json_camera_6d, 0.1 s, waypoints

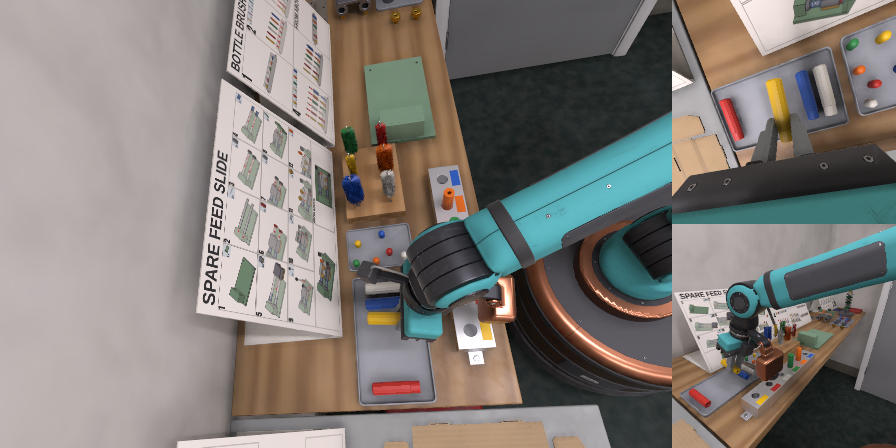R 112 156 647, -10 49 87, 6 -87 49, 19. Camera 731, -18 -43 -89
{"arm": {"position": [0.112, 0.156, 0.647], "rotation": [-0.993, -0.104, -0.056, 0.063, -0.867, 0.494], "gripper": 0.019}}

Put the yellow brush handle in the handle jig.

{"arm": {"position": [0.124, 0.152, 0.633], "rotation": [-0.940, -0.329, 0.086, 0.310, -0.726, 0.614], "gripper": 0.000}}
